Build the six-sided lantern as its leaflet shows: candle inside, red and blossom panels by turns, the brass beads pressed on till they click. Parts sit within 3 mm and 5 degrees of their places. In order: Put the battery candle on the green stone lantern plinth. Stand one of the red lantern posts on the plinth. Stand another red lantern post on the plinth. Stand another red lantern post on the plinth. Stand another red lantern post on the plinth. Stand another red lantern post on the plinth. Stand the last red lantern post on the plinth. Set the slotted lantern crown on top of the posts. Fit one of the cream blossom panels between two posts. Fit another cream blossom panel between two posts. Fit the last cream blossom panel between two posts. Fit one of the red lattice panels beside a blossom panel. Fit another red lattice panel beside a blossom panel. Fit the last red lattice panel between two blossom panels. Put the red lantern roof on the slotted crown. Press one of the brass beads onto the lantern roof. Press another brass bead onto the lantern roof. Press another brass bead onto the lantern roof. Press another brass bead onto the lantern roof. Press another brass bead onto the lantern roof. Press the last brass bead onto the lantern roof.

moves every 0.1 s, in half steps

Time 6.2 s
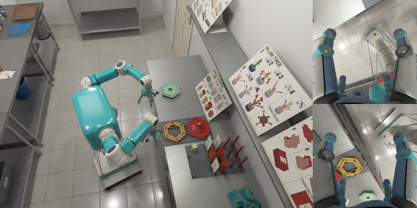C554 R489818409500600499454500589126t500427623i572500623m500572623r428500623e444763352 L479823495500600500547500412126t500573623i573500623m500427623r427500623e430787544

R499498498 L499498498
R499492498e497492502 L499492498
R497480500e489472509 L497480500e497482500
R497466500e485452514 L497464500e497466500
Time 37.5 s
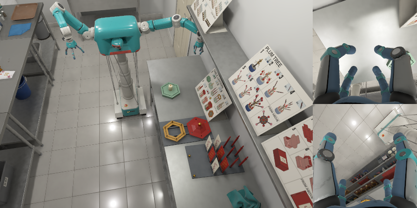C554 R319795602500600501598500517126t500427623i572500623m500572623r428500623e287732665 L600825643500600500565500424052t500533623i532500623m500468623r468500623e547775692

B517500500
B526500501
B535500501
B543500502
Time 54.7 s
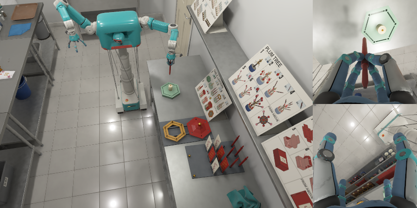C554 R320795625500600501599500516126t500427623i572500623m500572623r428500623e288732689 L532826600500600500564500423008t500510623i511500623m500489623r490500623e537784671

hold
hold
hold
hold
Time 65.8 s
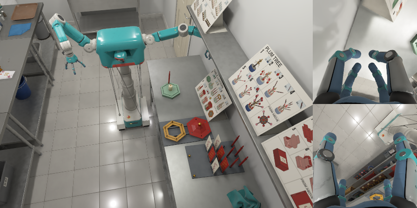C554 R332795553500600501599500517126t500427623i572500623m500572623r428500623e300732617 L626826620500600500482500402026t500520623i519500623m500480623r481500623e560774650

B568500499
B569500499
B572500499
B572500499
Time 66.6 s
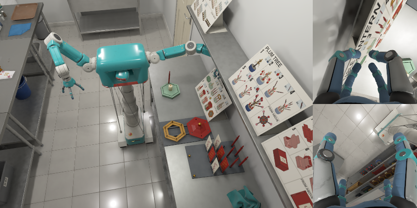C554 R342795490500600501599500517126t500427623i572500623m500572623r428500623e311732554 L636826557500600500482500402026t500520623i519500623m500480623r481500623e571774587

B574499499
B574499500
B572500501
B570500501
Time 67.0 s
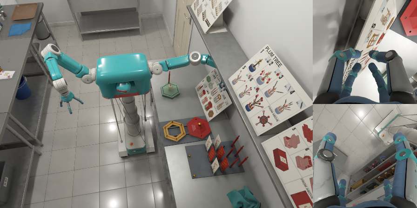C554 R348795458500600501599500516126t500427623i572500623m500572623r428500623e316732522 L642826523500600500482500402026t500520623i519500623m500480623r481500623e576774554

B569500501
B569500501
B565500501
B562500501
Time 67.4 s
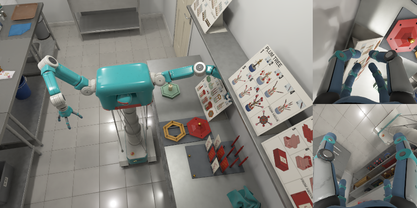C554 R352795428500600501599500516126t500427623i572500623m500572623r428500623e321732492 L647826493500600500482500402026t500520623i519500623m500480623r481500623e581774525

B560500501
B558500500
B555500500
B553500500
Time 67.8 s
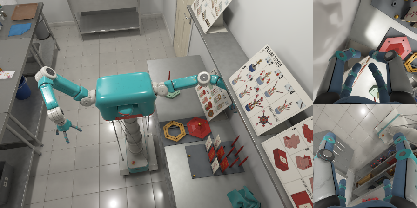C554 R357795403500600501599500516126t500427623i572500623m500572623r428500623e325732467 L651826468500600500482500402026t500520623i519500623m500480623r481500623e585774499

B549500500
B545500500
B541500500
B538500500
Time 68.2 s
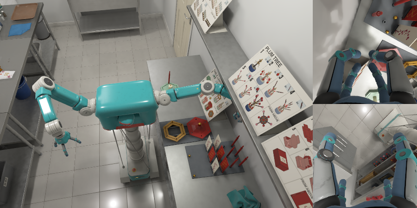C554 R360795383500600501599500516126t500427623i572500623m500572623r428500623e329732447 L654826448500600500482500402026t500520623i519500623m500480623r481500623e588774479

B534500500
B529500500
B524500500
B520500500
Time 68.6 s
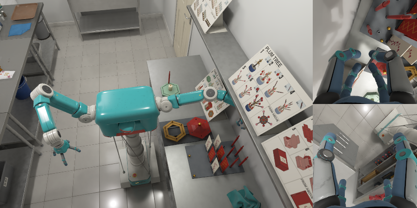C554 R362795370500600501599500516126t500427623i572500623m500572623r428500623e331732434 L656826436500600500482500402026t500520623i519500623m500480623r481500623e591774466

B516500500
B511500500
B507500500
hold
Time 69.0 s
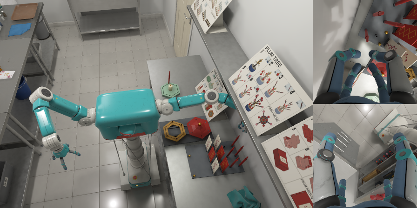C554 R363795364500600501599500516126t500427623i572500623m500572623r428500623e332732429 L657826430500600500482500402026t500520623i519500623m500480623r481500623e592774461

hold
hold
hold
hold
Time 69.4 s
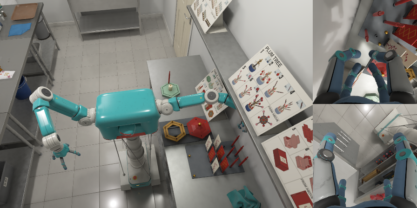C554 R363795364500600501599500516126t500427623i572500623m500572623r428500623e332732428 L657826430500600500482500402026t500520623i519500623m500480623r481500623e592774461

hold
hold
L499528498
L498560494
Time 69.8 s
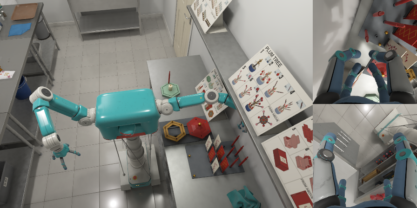C554 R363795365500600501599500516126t500427623i572500623m500572623r428500623e332732428 L657828430500600500482500402026t500520623i519500623m500480623r481500623e592774461

L499584488
L500594490
L498596494
L498588497
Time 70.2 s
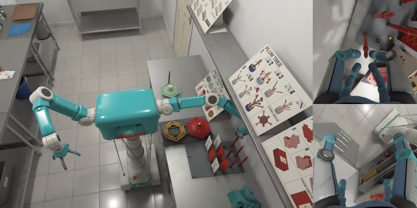C554 R363795364500600501599500516126t500427623i572500623m500572623r428500623e332732428 L657848428500600500482500402026t500520623i519500623m500480623r481500623e593781459

L499570498
L500550500
L500526500
hold
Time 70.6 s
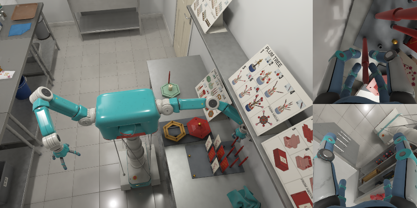C554 R363795364500600501599500516126t500427623i572500623m500572623r428500623e332732428 L657861427500600500482500402026t500520623i519500623m500480623r481500623e594786458

hold
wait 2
Lt500496500i496500500m500503500r504500500
Lt500495500m500504500
Lt500495500i495500500r505500500
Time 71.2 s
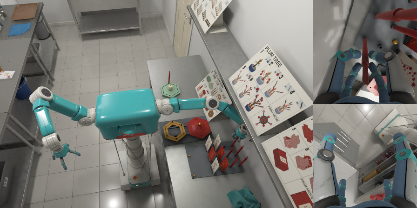C554 R363795364500600501599500516126t500427623i572500623m500572623r428500623e332732428 L657860427500600500482500402022t500517623i517500623m500482623r483500623e594786458

L500498503t500495500i495500500m500504500r505500500
Lt500495500i495500500m500504500r505500500
Lt500495500i495500500m500504500r505500500
L500498500t500495500i495500500m500504500r505500500
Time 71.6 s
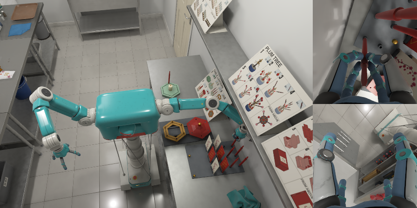C554 R363795364500600501599500516126t500427623i572500623m500572623r428500623e332732428 L657860428500600500482500402012t500511623i513500623m500486623r487500623e594786458

Lt500499500i499500500r501500500
Lt500494497i490500495m500509496r510500495
Lt500488492i482500488m500518489r518500488
L500494500t500483489i476500483m500523484r525500483
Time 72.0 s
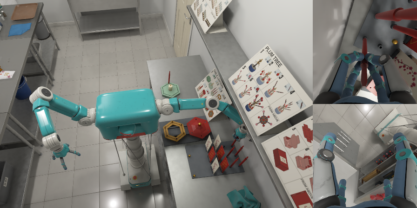C554 R363795364500600501599500516126t500427623i572500623m500572623r428500623e332732428 L657860428500600500482500402009t500510623i511500623m500488623r489500623e594786458

L500466500r523500484
L500436493500500497500i478500485
L498422471502500483500m500521486
L498418448505500471500
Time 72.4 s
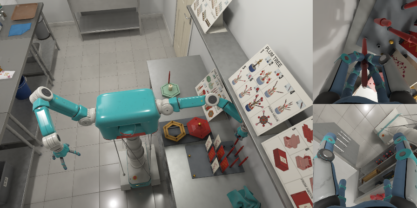C554 R363795365500600501599500516126t500427623i572500623m500572623r428500623e332732428 L657847423509600501482503402008t500509623i511500622m500488622r489500623e593779460

L498420438506500465500
L499420436505500464500
L499422436505500464500
L497422437505498464500
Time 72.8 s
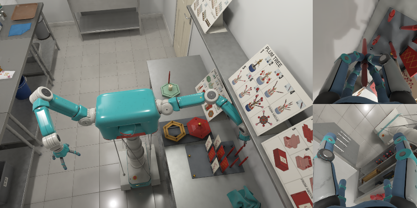C554 R363795365500600501599500516126t500427623i572500623m500572623r428500623e332732428 L657830409536593506484512402008t500509623i511500622m500488622r489500623e591773461

L486424435504496466500
L471428436502494473500
L441446447496490488500
L411468460490484503500
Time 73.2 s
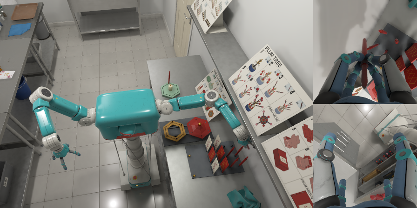C554 R363795364500600501599500516126t500427623i572500623m500572623r428500623e332732429 L648817396548587508492513401008t500509623i511500622m500488622r489500623e592773457

L400480471489480511500
L397484473488480514500
L398486472488480517500
L395486472488478517500
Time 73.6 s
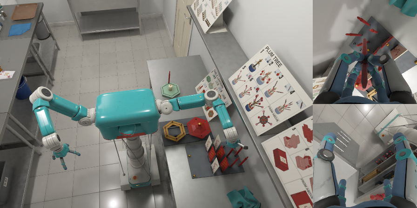C554 R363795364500600501599500516126t500427623i572500623m500572623r428500623e332732428 L625814389538592506507503400008t500509623i511500622m500488622r489500623e591772457

L395484472489478516500
L397484473491478517500
L395486472491478517500
L402492467491478517500e502510463
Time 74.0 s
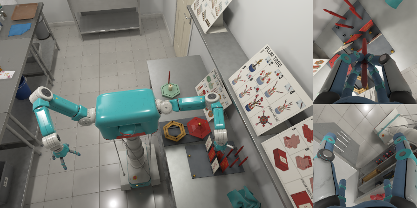C554 R363795364500600501599500516126t500427623i572500623m500572623r428500623e332732428 L601812382526597504523498403008t500509623i511500622m500488622r489500623e592774452

L420508448492474519500
L442524428492472519500
L473542415492474519500
L495552411493476518500
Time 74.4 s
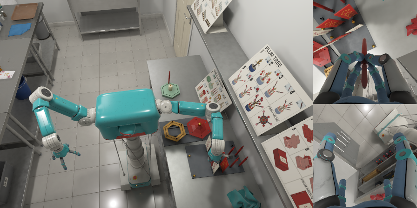C554 R363795364500600501599500516126t500427623i572500623m500572623r428500623e332732429 L591819366511599502543497410008t500509623i511500622m500488622r489500623e592781437

L503554415495478516500
L503550422495480514500
L503540435496486511500
L502528453498490507500
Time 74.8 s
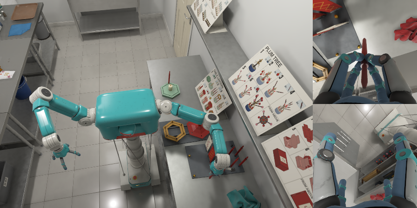C554 R363795364500600501599500516126t500427623i572500623m500572623r428500623e332732429 L591829349501600500555499416008t500509623i511500622m500488622r489500623e588790421

L501514479498494504500
L499502496
hold
hold
